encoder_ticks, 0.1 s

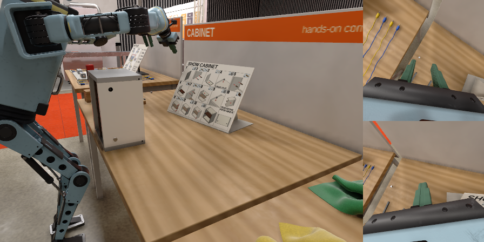R joints 121 19 -91 75 73 -54 34, 701 -21 1073, 61 35 -71, 49 -87 -1, 0. L joints 108 30 -52 69 54 -106 44, 672 305 1099, 33 11 -94, 32 -95 0, 40. Torso joints 429. Base. Camera 70 -1275 1139, 45 83 -33, 88 -47 1
3429,2265,1017,2907,2882,1431,2437,0,3279,2394,1458,2837,2664,839,2548,40,429,0,0,2048

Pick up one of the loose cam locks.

3432,2269,1017,2918,2878,1428,2446,1,3278,2399,1460,2851,2667,834,2553,40,429,13,0,2048
